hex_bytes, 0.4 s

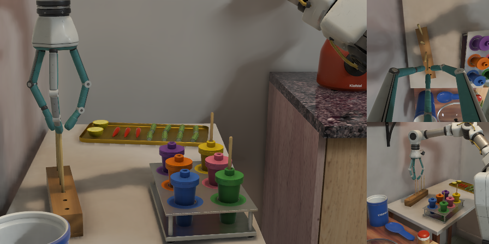R -225 324 1087, 2 100 -3, 90 -3 -44, 18, tips 0 -15 199, 13 7 199, -14 8 199. Camera 1301, 0 28 96, 100 -1 0

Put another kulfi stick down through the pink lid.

7FE7FD8BC8097D57FEF038008317FE7EC8027FE8137E77FE
